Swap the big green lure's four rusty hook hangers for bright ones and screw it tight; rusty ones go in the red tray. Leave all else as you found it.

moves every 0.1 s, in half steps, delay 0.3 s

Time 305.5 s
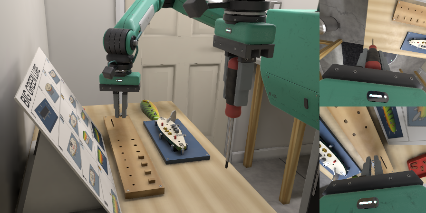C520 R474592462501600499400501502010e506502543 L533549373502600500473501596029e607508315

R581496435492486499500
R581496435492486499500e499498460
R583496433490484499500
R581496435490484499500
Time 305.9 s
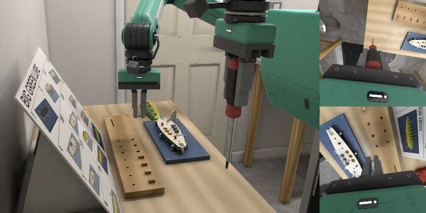C520 R487588451502600495400501493010e507499538 L533549373502600500473500596029e607508315

R581498437492486499500
R577504437492486499500
R570512444492488499500e500508452
R543524466e499508464
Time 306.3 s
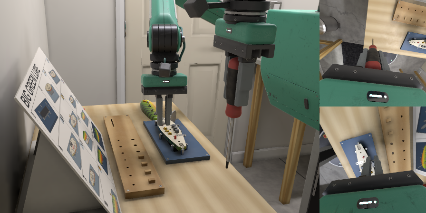C520 R506587435503599488402501481010e508497528 L533549373502600500473501596029e606508315

R517530489498498500500e498508480
R504522500
hold
hold
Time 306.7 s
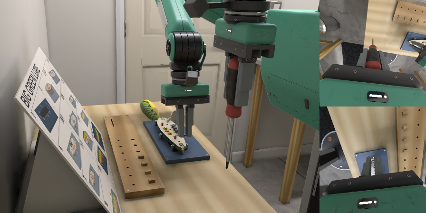C520 R517590425505599484403500474010e509496518 L533549373502600500473500596029e606508315

hold
R504510496e498506494
R504522496e499504488
R502520498e497508490
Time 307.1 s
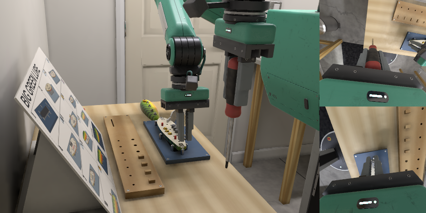C520 R518593425505599484403500474010e509496516 L533549373502600500473501596029e606508315

R502514500e496510496
R504510500e496508498
Re496508500
R502502498
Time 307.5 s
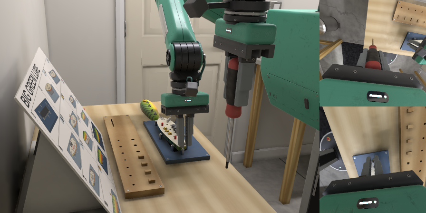C520 R517596425505599484403500474010e509495514 L533549373502600500473500596029e606508315

hold
R502502500
hold
R504502500504500502500
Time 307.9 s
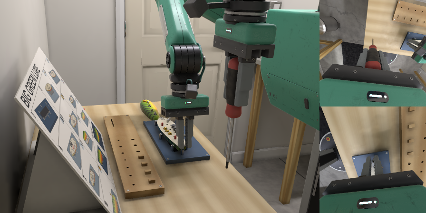C520 R518598425505599484403500474010e510495513 L533549373502600500473501596029e606508315

R504504500506500502500
R504502498504500502500
hold
hold
R502500500500500500506
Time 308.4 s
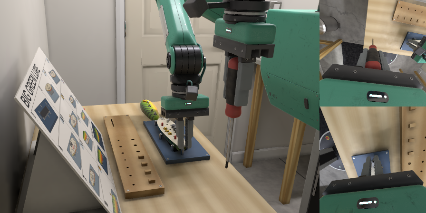C520 R518598425504599486403500474010e510495511 L533549373502600500473501596029e606508315

hold
hold
hold
R504498498
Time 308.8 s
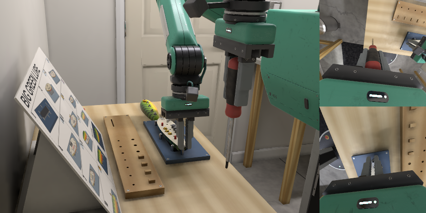C520 R518598425504599486403500474010e510494511 L533549373502600500473501596029e606508315

R504492498
R502482498
R502470500
R504464500
R504474500
